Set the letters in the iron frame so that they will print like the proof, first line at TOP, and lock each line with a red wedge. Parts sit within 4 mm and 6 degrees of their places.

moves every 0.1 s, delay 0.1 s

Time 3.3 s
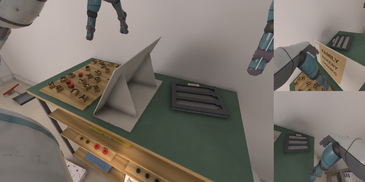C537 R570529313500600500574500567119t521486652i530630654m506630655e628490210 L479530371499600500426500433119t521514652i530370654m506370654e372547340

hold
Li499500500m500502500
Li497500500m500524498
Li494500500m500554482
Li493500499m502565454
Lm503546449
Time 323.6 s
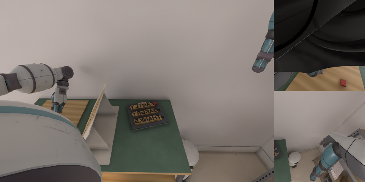C537 R585535326500600500574500568119t521486652i530630654m506630655e638526231 L382642378459585466435499576008t521462653i523423655m509444579e360564322

L552453501514473486500
L551453500515473485500e486525462
L552453499516474484500e488526461
L552453500517474484500e491528462
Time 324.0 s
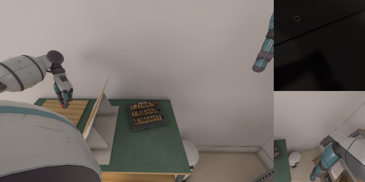C537 R585534326500600500574500568119t521486652i530630654m506630655e638526231 L404623379486596475412500548008t521462653i523423655m509444579e354571308

L553453500517473484500e494529464
L553455499516473483500e497530466
L554455499515473483500e500531469
L555455501514473484500e502526476
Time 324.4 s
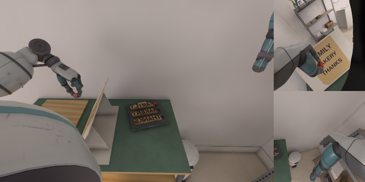C537 R585534326500600500574500567119t521486652i530630654m506630655e638526232 L426605380511599498402511516008t521462653i523423655m509444579e351581294

L556457503512473486500
L558460507510474487500
L559468516508473488500
L559480525506473490500e502493516
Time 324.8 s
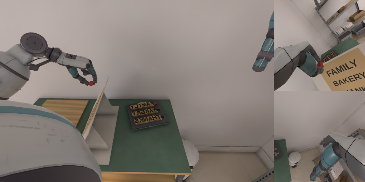C537 R585534326500600500574500568119t521486652i530630654m506630655e638526232 L449588383523595520405527483008t521462653i523423655m509444579e352589288

L556500527504474492500e502487520
L553518524504476494500
L550530518503477496500
L548536513501478498500
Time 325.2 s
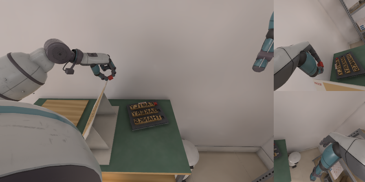C537 R585534326500600500574500568119t521486652i530630654m506630655e638526232 L470589394522592532419536453008t521462653i523423655m509444579e353584296

L548537510499478499500
L548538509497477501500
L548538508496477502500
L542533507496480503500
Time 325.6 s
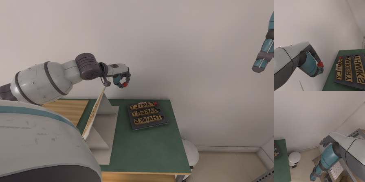C537 R585534326501600500574500568119t521486652i530630654m506630655e638526232 L488604398512593534438533429008t521462653i523423655m509444579e360583313

L533527505497484504500
L526521504497487504500e532465551
L523519504497489504500
L523519504496489504500t502490498
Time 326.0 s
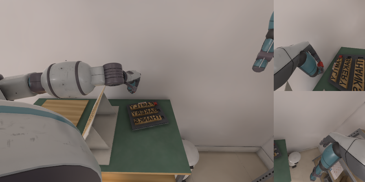C537 R585534326500600500574500567119t521486652i530630654m506630655e638526231 L500615400500595530454527415008t521462653i523423655m509444579e372571336

L523518505496489504500
L522517505497489505500
Re500501500 L522517504497490505500e556440540
L522517504496490505500t502492498i501508498e559451534
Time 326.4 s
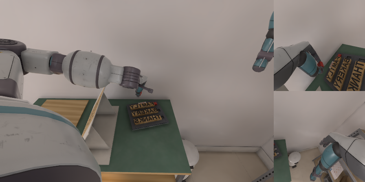C537 R585534326500600500574500567119t521486652i530630654m506630655e638526231 L508622402490596525466520408008t522462653i523422655m509444579e389547355

L521518504495490504500e560461529
L523518505496489505500i501507498e565465527
L527521505496487506500t501493498
L531526506495486507500t500493498
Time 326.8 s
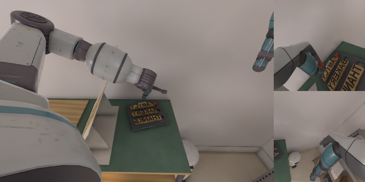C537 R585534326501600500574500568119t521486652i530630654m506630655e638526232 L517630403481597517479513403008t523462653i523422655m509444579e413530368

L534527507495485507500
L537531508495483508500t500491498i501509498
L542536509495480510500
L543538508496480509500t501489497i501510497
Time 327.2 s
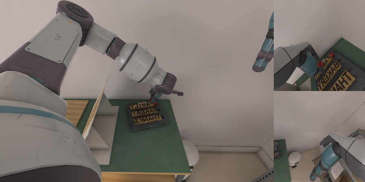C537 R585534326500600500574500567119t521486652i530630654m506630655e638526232 L530642406469595504500505400008t522462653i523422655m509444579e446524376

L538536507497483508500t501490497
L526530505499488505500t501491498i501509498
L513522503500493503500
L503513501
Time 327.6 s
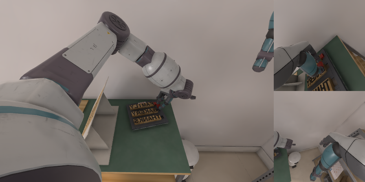C537 R585534326500600500574500567119t521486652i530630654m506630655e637526231 L542655408459591493522502402008t522462653i523422655m509444579e478533376

L499505500
Lt501492498i501508498
L500500500t501493498i501507498
Lt501494498i501506498
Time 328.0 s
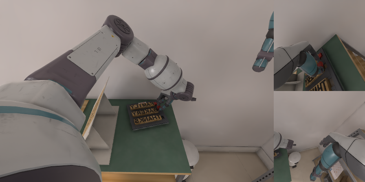C537 R585534326500600500574500568119t521486652i530630654m506630655e638526232 L543658408459591492523502403008t522462653i523422655m509444579e483535376

Lt501495499m500500501
Lt501494499
L500502500501499500500t501490498i501509498
L499507500502499500500t501489497
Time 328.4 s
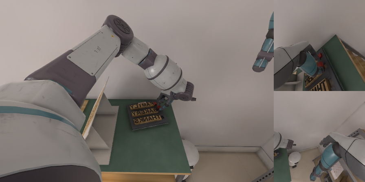C537 R585534326500600500574500568119t521486652i530630654m506630655e638526232 L543658408459591493523502403008t522462653i523422655m509445579e482535376

L499510499503499500500t501495499i501505499
L499510500t500501500i500501500
L500507500
L499505500t500501500i500500499
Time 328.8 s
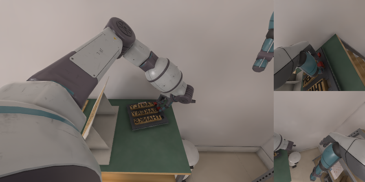C537 R585534326500600500574500568119t521486652i530630654m506630655e638526232 L543661408459591495524505403010t522463653i523422655m509445579e484537376

L499503499i500500499
Lt500501500i500499500
Lt500505500i499495500
Lt500506500i499495500
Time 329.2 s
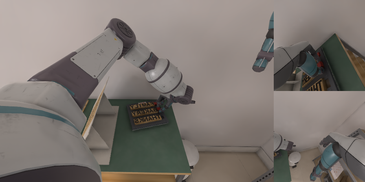C537 R585534326500600500574500568119t521486652i530630654m506630655e638526232 L543662408459591495524505403011t522464653i523420655m509444579e484538376

Lt501506500i500497500
Lt501505500
L500497500
L500494500
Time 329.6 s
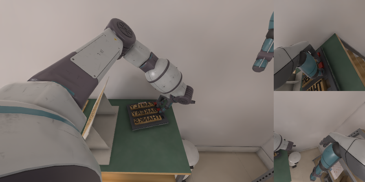C537 R585534326500600500574500568119t521486652i530630654m506630655e638526232 L543662408459591495524505403018t522469653i523416655m509444579e484538376

L500491499t500500501m500501502e495498501
L501491495t500498500m500501507
L502494488t499498500m500501509
L504497483t499498500m500500508
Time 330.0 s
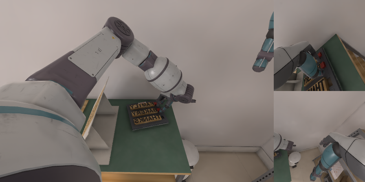C537 R585534326500600500574500568119t521486652i530630654m506630655e638526232 L543659407459591495524505403018t522470653i523416655m509446584e483537376

L503503485m499500506
L502507492i500499500m500500503
L500508497m500500502
L500506500
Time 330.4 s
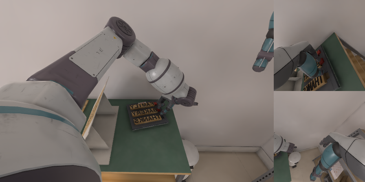C537 R585534326500600500574500568119t521486652i530630654m506630655e638526232 L544660402459591495524506403017t522468653i523416655m509446591e484536376

L500500500m500500501
L499495500
hold
L500497500
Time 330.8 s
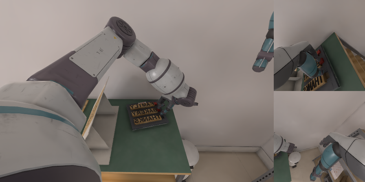C537 R585534326500600500574500568119t521486652i530630654m506630655e638526232 L544659402459591495524506403017t522468653i523415655m509446592e484536376

hold
hold
hold
L499492501
L496482501
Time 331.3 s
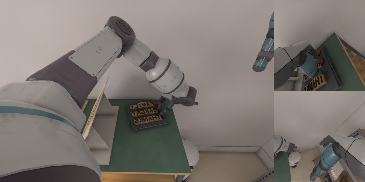C537 R585534326500600500574500568119t521486652i530630654m506630655e638526232 L544659401459591495524505403017t522468653i523415655m509446592e484536376

L485468503500500499500
L471458504500501499500
L459450507501501499500
L453448508502502499500e434475499
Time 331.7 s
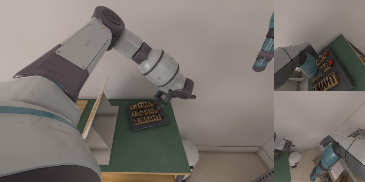C537 R585534326500600500574500568119t521486652i530630654m506630655e637526232 L536645403460592496523505403017t522468653i523415655m509446592e474528376

L451448509502502500500
L451448508502501501500
L451447509503501502500
L451447508503501503500
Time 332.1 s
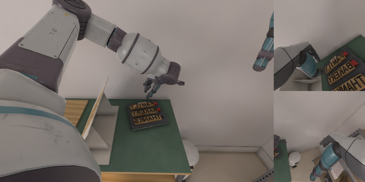C537 R584534326500600500574500568119t521486652i530630654m506630655e638526232 L517624406461592500521509403017t522468653i523415655m509446592e447519374

L451448508503502503500
L451447508503502502500
L449448509
L449450509502501501500
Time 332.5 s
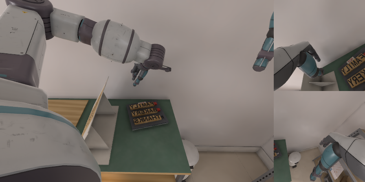C537 R585534326500600500574500568119t521486652i530630654m506630655e638526232 L497602409460592505518513403017t522468653i523415655m509446592e419517367

L449457507502501501500
L450464505501502501500
L452473502500501500500
L453485500500501500500e463578476
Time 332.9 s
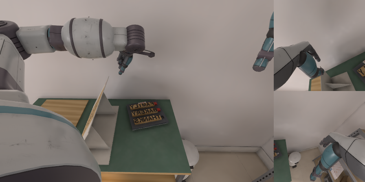C537 R585534326500600500574500568119t521486652i530630654m506630655e638526232 L478585412461592508516515402017t521468653i523415655m509446592e393534357

L453494497500501500500e468569472
L449501495500501500500e470558466
L446509492500501499500e467555458
L442517489500501498500e469559450
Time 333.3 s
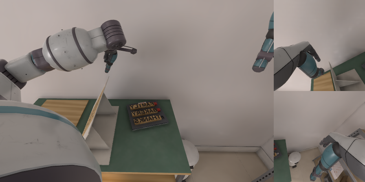C537 R585534326500600500574500568119t521486652i530630654m506630655e638526231 L459584410463593508515514402017t521468653i523415655m509446592e379564345

L440526486500501498500e470562441
L440531485500501497500e473561434
L440536483499501496500e476556428
L440538482499501495500e480551423
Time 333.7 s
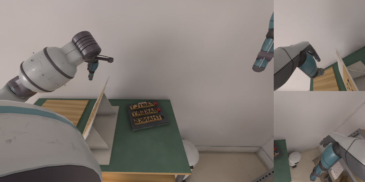C537 R585534326500600500574500568119t521486652i530630654m506630655e638526232 L436594404468594509513513402017t521468653i523415655m509446592e368588323

L440539482499502495500e486545421
L440539482499502495500e491539421
L439539482498502494500e495533424
L440539482498501493500e499526429
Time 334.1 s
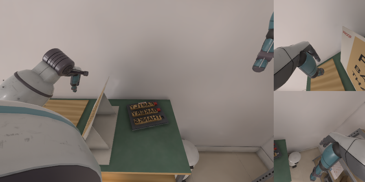C537 R585534326500600500574500568119t521486652i530630654m506630655e638526232 L412609397475597507512511401017t521468653i523415655m509446592e362607292

L440540482498501493500
L441539482498502494500
L439539482498502494500
L440539482499501494500
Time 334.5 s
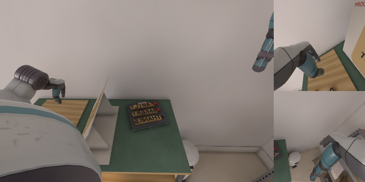C537 R585534326500600500574500568119t521486652i530630654m506630655e638526232 L389625389485599504510506401017t521468653i523415655m509446592e362616264

L440539482499501494500
L441539482499501494500
L441538483499501495500
L444538483500501496500
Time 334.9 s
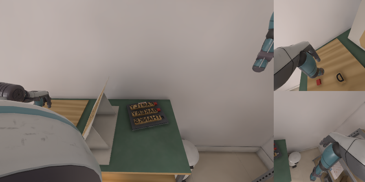C537 R585534326500600500574500568119t521486652i530630654m506630655e638526232 L365641382494600503509503400017t522468653i523415655m509446592e365619247

L452534485500501497500
L462529488500501498500
L478522493500501499500
L490517497
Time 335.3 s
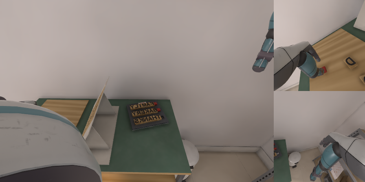C537 R585534326500600500574500568119t521486652i530630654m506630655e638526232 L347654376498600502507502400017t521468653i523415655m509446592e366619239

L498510500
hold
hold
hold
L502501499
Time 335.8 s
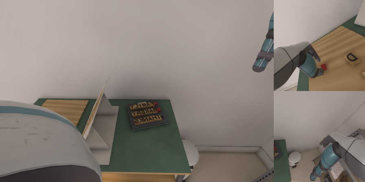C537 R585534326500600500574500568119t521486652i530630654m506630655e638526232 L346657376498600502507502400017t521468653i523415655m509446592e367620238

L504504498500501499500
L504509498
L501514499t500498500i500501500
L500515500t500494500i500504500
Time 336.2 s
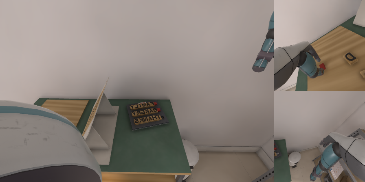C537 R585534326500600500574500568119t521486652i530630654m506630655e638526232 L347659375499600502506502400017t521468653i523415655m509446592e368621238

L500513500
L500507500t500495500i500505500
Li500505500
Lt500497499i500503499
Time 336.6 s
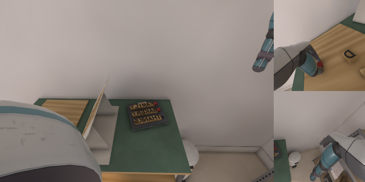C537 R585534326500600500574500568119t521486652i530630654m506630655e638526232 L347664375499600502506502400009t522463654i523419655m509446592e369622238

Lt500493498i501506498m500500497
Lt500490497i501508498m500501496
Lt501490497i501508498m500500496
Li501509498m500500496
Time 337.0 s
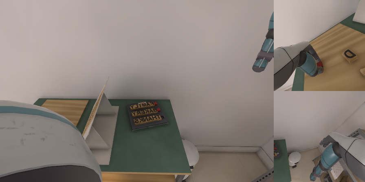C537 R585534326500600500574500568119t521486652i530630654m506630655e638526232 L347664375499600502506502400007t521461653i523421654m509446590e369622238

L500499500t501491498m500500496
L500496500i501510497m500500496
L500493500m500500496
L500490500
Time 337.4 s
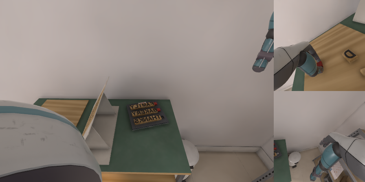C537 R585534326500600500574500568119t521486652i530630654m506630655e638526232 L347663375499600502506502400006t521461653i523421655m509446585e369622238

L500488500i501509498m500500496
L500486500
L500488500
Lm500498499
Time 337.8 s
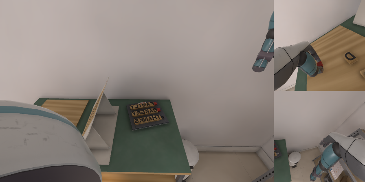C537 R585534326500600500574500568119t521486652i530630654m506630655e638526232 L347659375499600502506502400007t521461653i523421655m509446580e368620238

hold
hold
L501495501
L503489501
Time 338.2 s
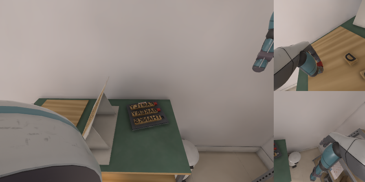C537 R585534326500600500574500568119t521486652i530630654m506630655e638526232 L347657375499600502506502400008t521461653i523421655m509444579e367620238

L511481502
L521476504
L533468507500499500500
L542462508
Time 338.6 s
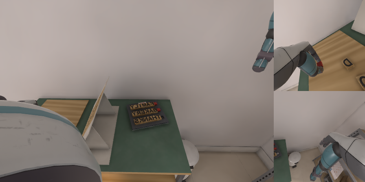C537 R585534326500600500574500568119t521486652i530630654m506630655e638526232 L353649377499600503506503400008t521461653i523421655m509444579e366618239

L550457509500499500500
L553455510500499500500e494496524
L554454511500498500500
L554454511
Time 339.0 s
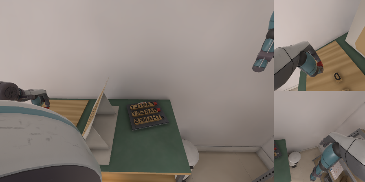C537 R585534326500600500574500567119t521486652i530630654m506630655e638526232 L372632381498600503508503400008t521461653i523421655m509444579e363617244

L554454512499499500500
L555454511499499499500t502490497m500500499
L555454511
L555454511500499499500
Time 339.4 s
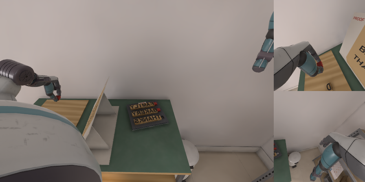C537 R585534326500600500574500568119t521486652i530630654m506630655e638526232 L394614385499600503510503401007t521460653i523421655m509444579e360613260

L555454511499498500500
L556456512
L558459513499499500500
L561464513500499500500e505467567
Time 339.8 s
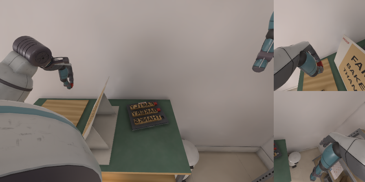C537 R585534326500600500574500567119t521486652i530630654m506630655e638526232 L417596390498600502512502401007t522460653i523421655m509444578e358604284

L564471513500499500500e509463566
L567478514500499500500e513460565
L569485516500499499500e517457563
L570492516500498499500
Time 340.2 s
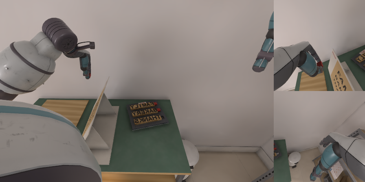C537 R585534326501600500574500568119t521486652i530630654m506630655e638526232 L443585395498600502514503401007t522460653i523421655m509444578e361590311

L570496516
L571498516500499500500
L570504514500499500500
L570509512
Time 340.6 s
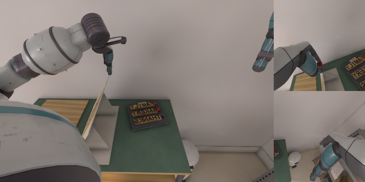C537 R585534326500600500574500567119t521486652i530630654m506630655e638526232 L471583402498600502516502401007t522460653i523421655m509444578e371570335

L568519508501498499500
L565528504
L559539498500499499500
Re500500500 L553547494500499499500e546465529
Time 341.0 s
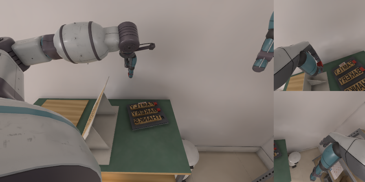C537 R585534326500600500574500567119t521486652i530630654m506630655e638526232 L497592405497600502519503402007t522460653i523421655m509444578e387547354

L547553490e548474527
L544557487500499499500e551481526
Re500501500 L542557487500498498500e555486524
L542558487e561492523
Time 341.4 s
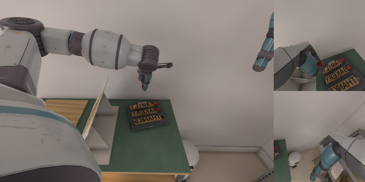C537 R584534326500600500574500568119t521486652i530630654m506630655e638525232 L516613400498600502521503402007t522460653i523421655m509444578e407533365

Re500497498 L543556487500499499500e563496521
L542558486500499500500e569501519
L542555487e572498514
L539555487500499499500e573500510
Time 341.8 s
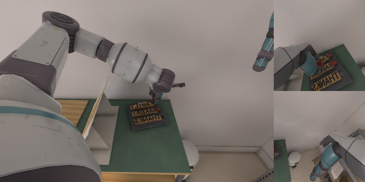C537 R585534326501600500574500567119t521486652i530630654m506630655e638526232 L533636395498600502523503403007t522460653i523421655m509444578e433531374

L532548489e564500506
L523541492500499499500e551504503
L513527497
L506516499
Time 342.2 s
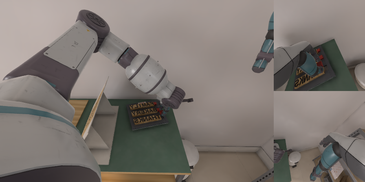C537 R585534326500600500574500567119t521486652i530630654m506630655e637526232 L545655391498600502524502403007t522460653i523421655m509444578e459531378

L499509499500500500500
hold
Lt502491498
hold
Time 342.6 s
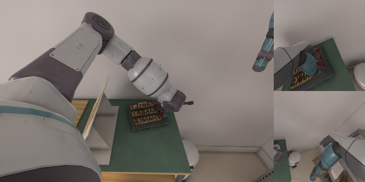C537 R585534326500600500574500568119t521486652i530630654m506630655e638526232 L546658391499600502524503403007t522460653i523421655m509444578e464533378

L500501500
hold
hold
L501503499501500500500
